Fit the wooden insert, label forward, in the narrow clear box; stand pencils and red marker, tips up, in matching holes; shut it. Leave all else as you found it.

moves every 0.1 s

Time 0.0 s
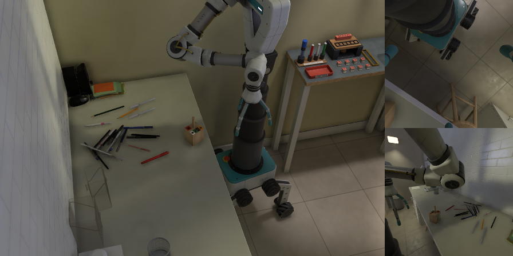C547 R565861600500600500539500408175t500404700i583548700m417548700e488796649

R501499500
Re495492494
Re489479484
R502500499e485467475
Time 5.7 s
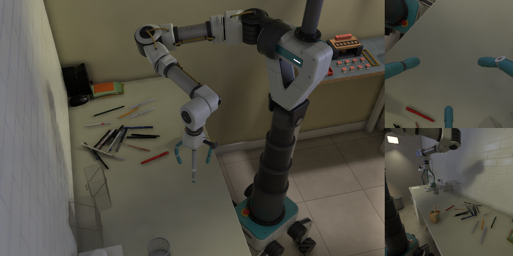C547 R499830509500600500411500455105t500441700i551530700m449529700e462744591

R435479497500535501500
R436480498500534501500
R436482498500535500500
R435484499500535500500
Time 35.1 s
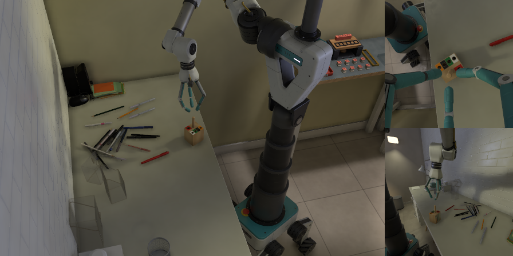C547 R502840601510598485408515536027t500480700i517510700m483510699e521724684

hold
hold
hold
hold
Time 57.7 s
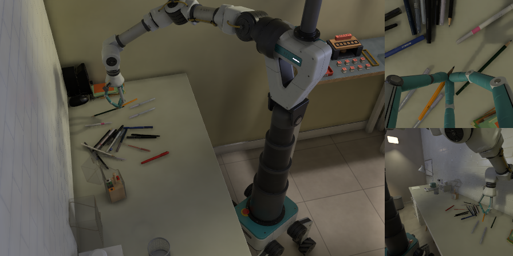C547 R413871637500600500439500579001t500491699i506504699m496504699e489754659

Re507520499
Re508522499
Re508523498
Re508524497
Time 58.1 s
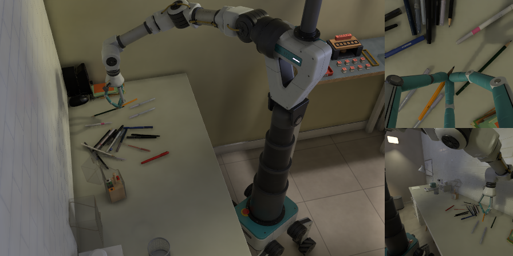C547 R413871637500600500439500579001t500491699i506504699m496504699e492760660

Re508526496
Re509527495
Re509528494
Re509529492
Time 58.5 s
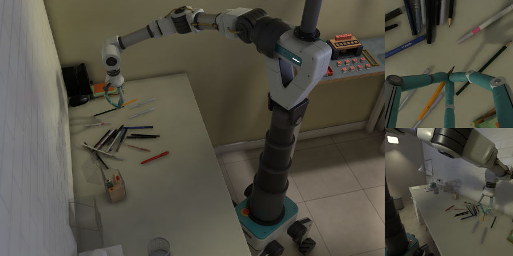C547 R413871637500600500439500579001t500491699i506504699m496504699e495768660

R503497496499499502500
R503496489498497504500
R505494477495492509500
R507490463491488514500
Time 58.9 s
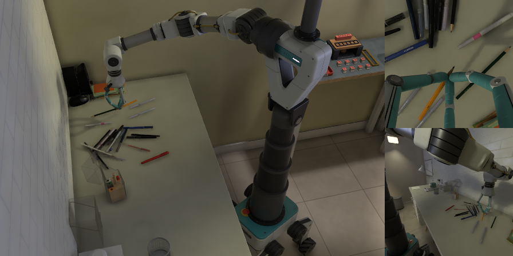C547 R413870634496600497436499577001t500491699i506504699m496504699e499771661

R510487450487485519500e529502523
R513484442485483522500e535509522
R515483438484484523500e539517518
R515480437484485523500e540523513
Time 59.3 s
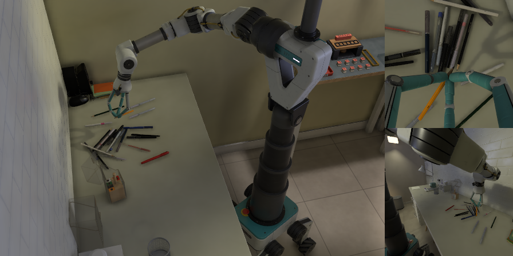C547 R414866614474594479424493564001t500491699i506504699m496504699e510772669

R517479437483487523500
R518478437482489523500
R520477438482492523500
R521476438481494523500
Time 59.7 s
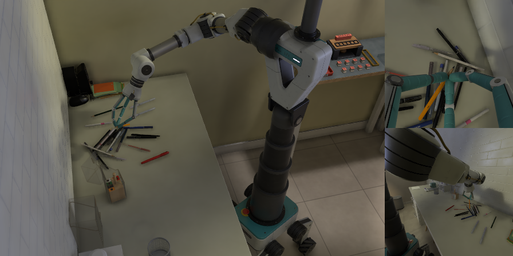C547 R418858591454578457419483556001t500491699i506504699m496504699e524782671

R522476438481497523500e546543486
R522476439481499522500e545544480
R523475439480502521500e544544474
R524474439479505521500e542542469
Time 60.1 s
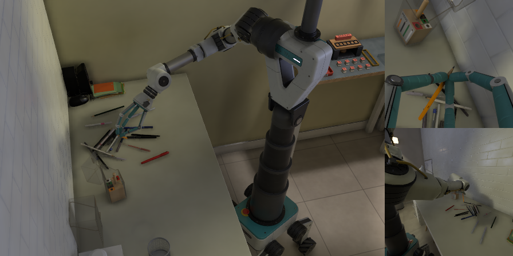C547 R424848569438552442423474559001t500491699i506504699m496504699e540797664

R526474439478508520500e543543462
R527474440478511519500e543543454
R527474441478515517500e546542443
R527475444478518516500e545538434
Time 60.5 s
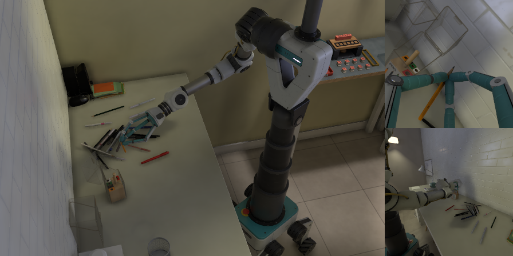C547 R431838549422521441438475574001t500491699i506504699m496504699e558814646

R527476448479521514500e547534424
R526479452480524511500e547528415
R525482457481526508500e546520407
R523485461483527505500e542510403
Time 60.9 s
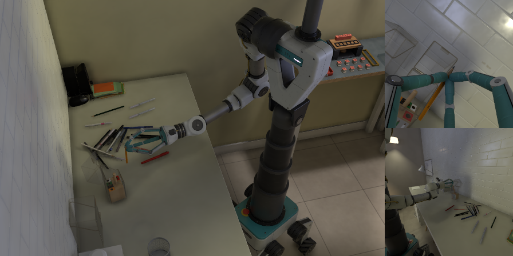C547 R438829533407497463464488592001t500491699i506504699m496504699e575825617

R516489466486525503500e527504413
R505495470489521501500e509501428
R492503475493514500500
R480509480496508500500
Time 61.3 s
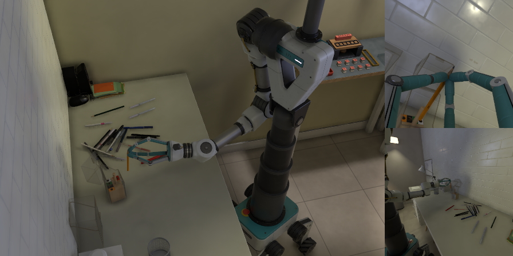C547 R441827523401491489489501599001t500491699i506504699m496504699e580826590

R474514484
R472517487
R475520488
R478520489
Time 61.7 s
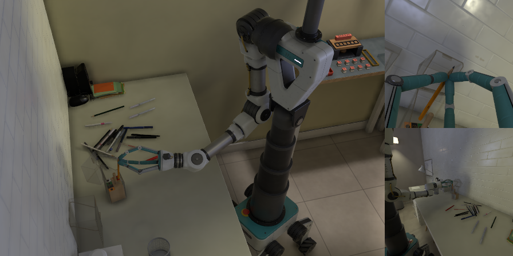C547 R431833519401490492492502600001t500491699i506504699m496504699e569827584

R482517490
R487512493
R493507495
R498503498
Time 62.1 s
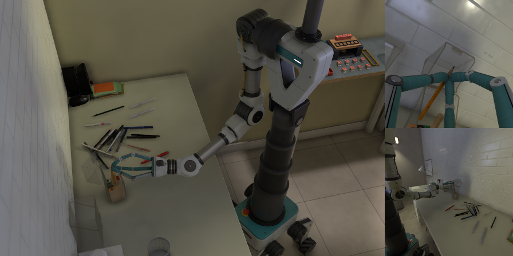C547 R426838516401490492492502600001t500491699i506504699m496504699e562828582

hold
hold
R501499500
R501502500
R501507500501499500500
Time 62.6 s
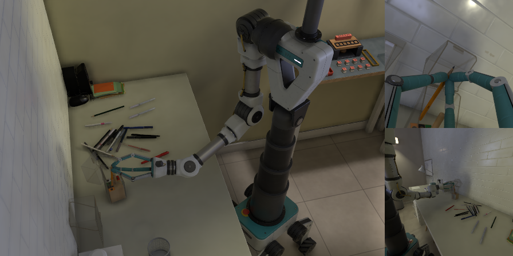C547 R425839516401490492492502600001t500491699i506504699m496504699e561828582

R500511499
R500514499
R500512499
R501508500
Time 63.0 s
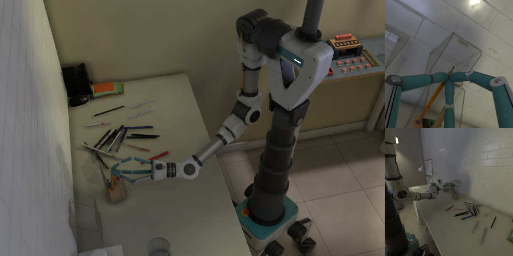C547 R425844516401491491491501600001t500491699i506504699m496504699e559828583

R501503500
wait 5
R501499500
hold
hold
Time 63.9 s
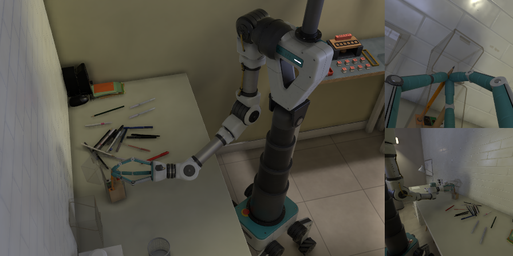C547 R425845516401491491491501600001t500491699i506504699m496504699e558828583

hold
R501499500
R501500500
R501501500500500501500
R500502500
R500502500
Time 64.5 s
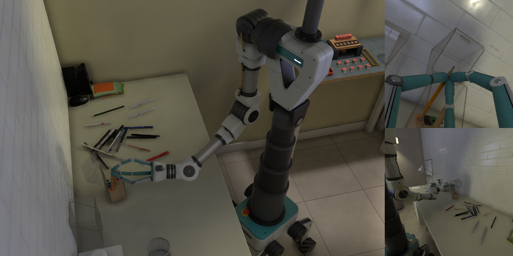C547 R424846516401490491491501600001t500491699i506504699m496504699e557828583

R499501500
R500501500
R500501500
R501502500
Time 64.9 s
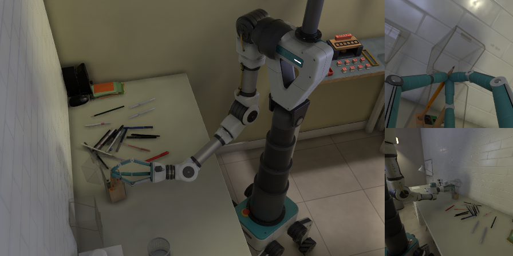C547 R424847516401490491491501600001t500491699i506504699m496504699e556828583

R501502500
R501503500
R501504500
R501504499
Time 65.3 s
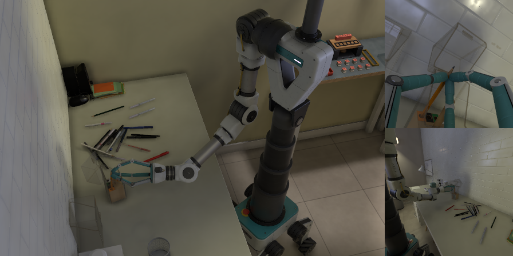C547 R424848516401490491491501600001t500491699i506504699m496504699e556828583

R501503499
R501502500
hold
hold
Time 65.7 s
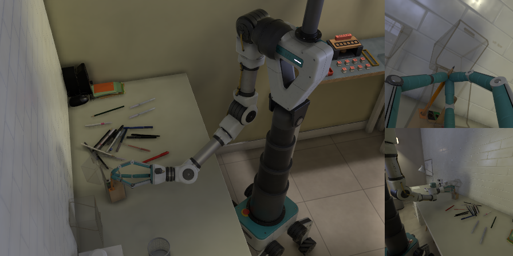C547 R424849516401490491491501600001t500491699i506504699m496504699e555828583

R501499500
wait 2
Rt500504499i495497498m505496498
Rt500501499i498499499m502499499
Rt500499500i501500500m499500500
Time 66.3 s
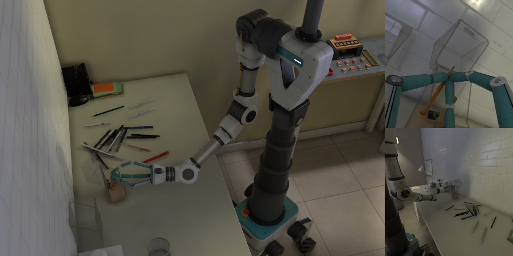C547 R424850516401490491491501600002t500491699i506504699m496504699e555828583

Rt500499500i501501500m499501500
Rt500498500i502501500m498501500
Rt500497500i502502500m498501500
Ri503501500m495503500
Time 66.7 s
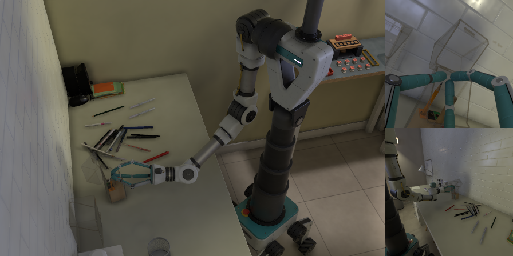C547 R424850516401490491491501600006t500489699i508505699m494505699e555828583

Ri503501500m495502500
hold
R504496500i501501501
R507493500t500499501
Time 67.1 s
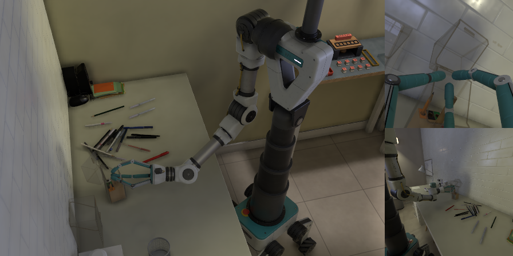C547 R424849516401490491491501600013t500487699i511506699m489507699e555828583

R514487501m499500500
R520481502
R526476503
R528473503
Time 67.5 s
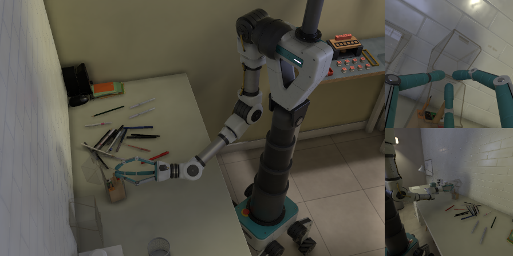C547 R429844516401490491491501600014t500486700i511507700m488507699e562828585

R524477502
R518482502
R510489501
hold
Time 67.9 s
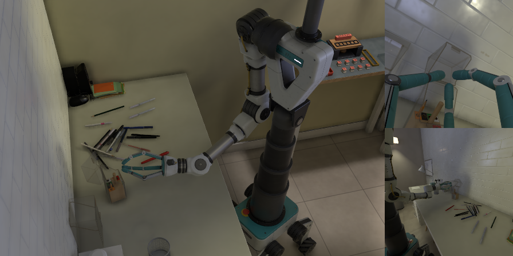C547 R436838517401490491491501600014t500486700i511507700m488507699e570827586

hold
hold
R501501503497497500500t500498500i503501500m498501500
R501503508493494500500t500494500i506503500m495503500
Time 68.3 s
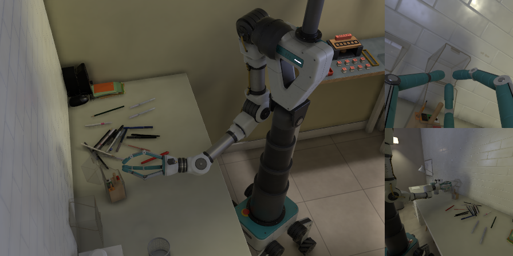C547 R436838517401490489489503599017t500485700i513507700m487507699e570828587

R500506516487488498500i505503500
R500509524483483496500
R499511530479479493500
R499513534477478490500
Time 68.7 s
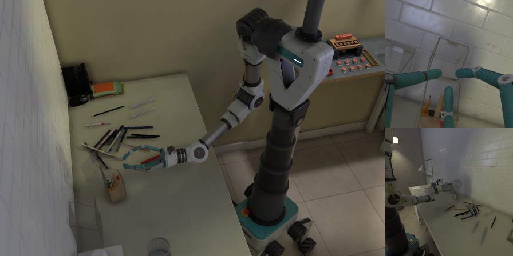C547 R436841524404491472471524592026t500480700i517510700m484510699e565828606

R497513535478478487500
R496513536479480483500
R495512537481483479500
R494512537482486476500
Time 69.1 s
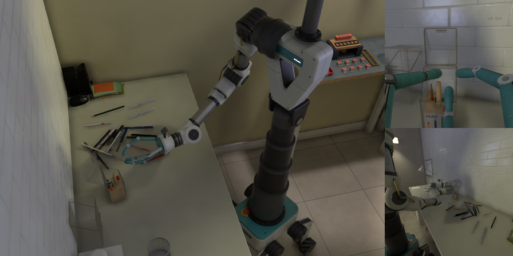C547 R435847536412500452460553574026t500480700i517510700m483510699e551820635

R492511536484489474500
R490511536486492472500
R489510535488496470500
R488509534490500469500
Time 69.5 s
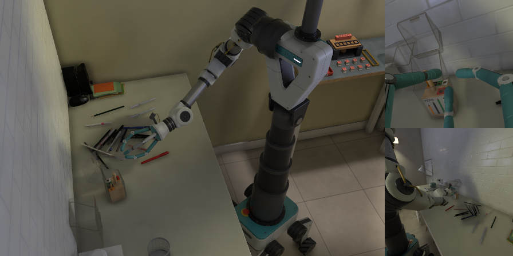C547 R431853548420520443476576560026t500480700i517510700m483510699e541807654

R490506528492503473500e513495509
R492502520494503479500e500491510
R494502515496504483500e476476519
R491502516497505483500e455461527
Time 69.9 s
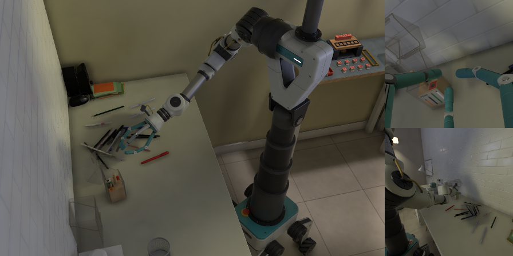C547 R429855555425534443496584554026t500480700i517510700m483510699e540802659

R488506521497508478500e442448528
R485508526496511474500e436438524
R483509528496514471500e434433517
R482509529497516471500e438434508
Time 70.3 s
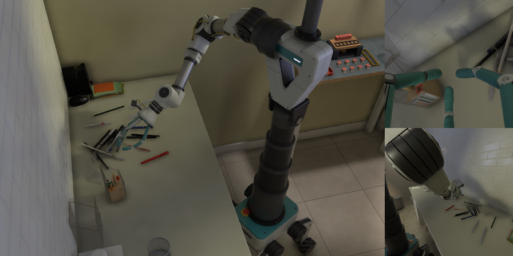C547 R424860564433554449531582547026t500480700i517510700m483510699e520783668

R482507528498518471500e444438501
R481507529499519472500e450443495
R480506529500521472500e457451491
R479506530501523472500
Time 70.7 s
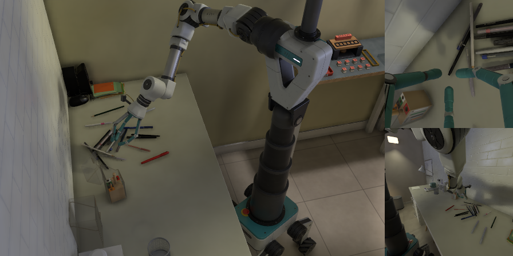C547 R417864575444574462565567534026t500480700i517510700m483510699e502764667

R479506529501524473500
R480506528501524475500
R481507526502524476500
R481506525502525477500
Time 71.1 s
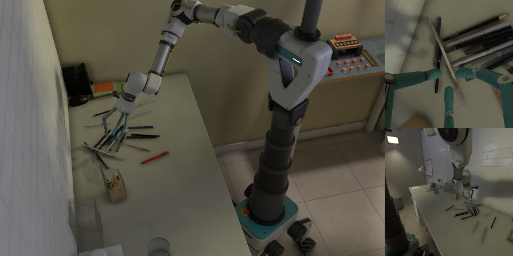C547 R410867586459588476589544512026t500480700i517510700m483510699e494757663

R481506523503526477500
R481507523504526478500
R480507523504527478500
R480507523505528479500
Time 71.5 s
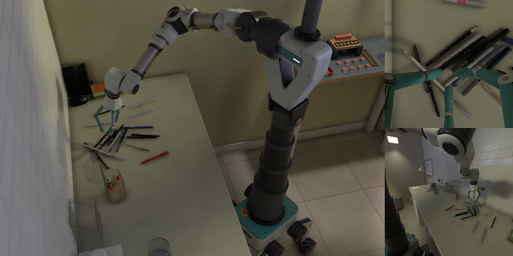C547 R404871596479597489597519483026t500480700i517510700m483510699e489763655

R480506522505527480500
R482506520506525483500
R487504516505519487500
R492502511504513491500
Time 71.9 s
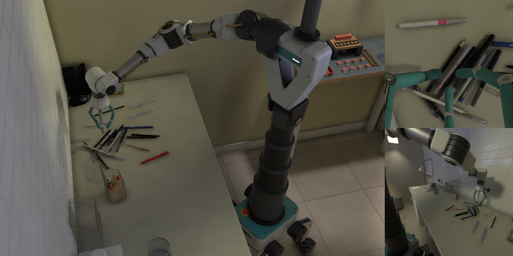C547 R398874603497600498591502458026t500480700i517510700m483510699e483772641

R497500506503507495500
R500499503
R502499501501501500500
hold
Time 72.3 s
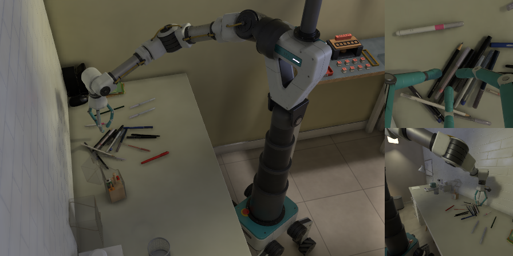C547 R398874604500600500589500454026t500480700i517510700m483510699e481773636

hold
R503502504
R504507509
R507514516500501501500
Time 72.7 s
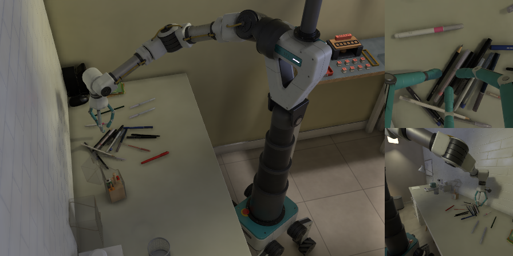C547 R398876606500600500589500454026t500480700i517510700m483510699e481774637

R509519521
R508521520
R507521516500501500500
R505518508
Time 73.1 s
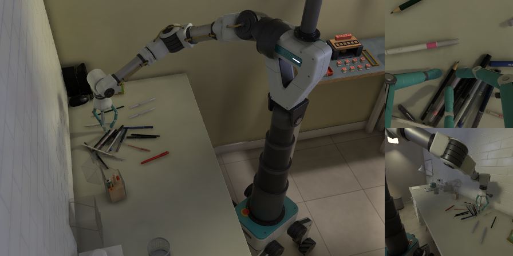C547 R401884612500600500588500453026t500480700i517510700m483510699e483775639

R503514503
R500508502
R498503502
R496500503
